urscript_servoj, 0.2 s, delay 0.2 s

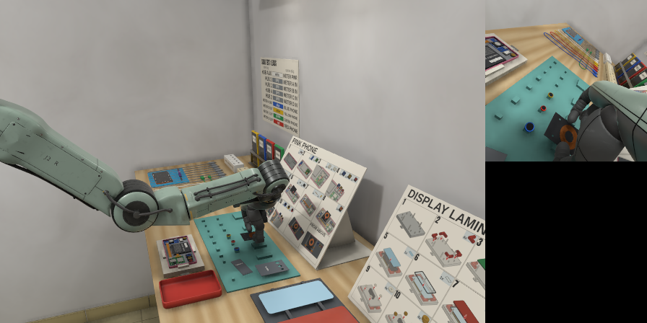R joints -21 38 60 38 -94 -83, 608 343 38, 0 3 -100, -31 95 3, 22, tips 22 28 129, 22 85 130, 8 53 78, -13 51 69. Torso joints 635. Camera 619 -724 603, -3 96 -29, 100 1 -5
servoj([-0.3699, 0.6702, 1.0397, 0.6708, -1.6357, -1.4485])
rq_move(206)
set_thumb([0.022, 0.028, 0.129])
set_index([0.022, 0.085, 0.130])
set_middle([0.008, 0.053, 0.078])
set_ring([-0.013, 0.051, 0.069])
set_torso([0.635])

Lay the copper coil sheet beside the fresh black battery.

servoj([-0.4135, 0.4547, 1.4378, 0.6737, -1.7494, -1.3144])
rq_move(240)
set_thumb([0.022, 0.031, 0.128])
set_index([0.023, 0.081, 0.129])
